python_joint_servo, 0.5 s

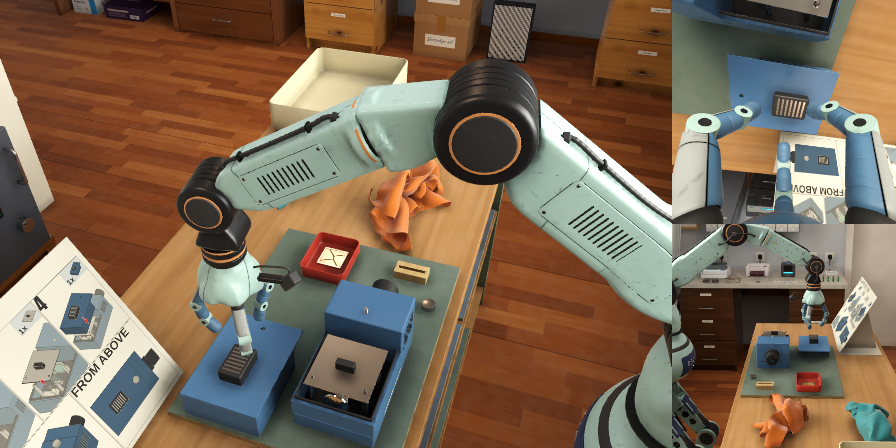R joints -14 38 74 -2 61 -61, 567 138 951, -1 0 -100, 25 97 -1, 59, tips 0 -38 147, 32 19 146, -33 19 146. Torso joints 265. Base. Camera 136 634 1679, 36 -68 -64, -89 -45 -2
arm.servo_j([-0.237, 0.659, 1.292, -0.042, 1.059, -1.061])
arm.gripper.move(0.059)
arm.move_thumb(0.000, -0.038, 0.147)
arm.move_index(0.032, 0.019, 0.146)
arm.move_middle(-0.033, 0.019, 0.146)
torso.move(0.265)
base.move(0.000, 0.000, 0.000)

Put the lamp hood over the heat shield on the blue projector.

arm.servo_j([-0.236, 0.717, 1.279, -0.045, 1.008, -1.421])
arm.gripper.move(0.060)
arm.move_index(0.033, 0.019, 0.146)
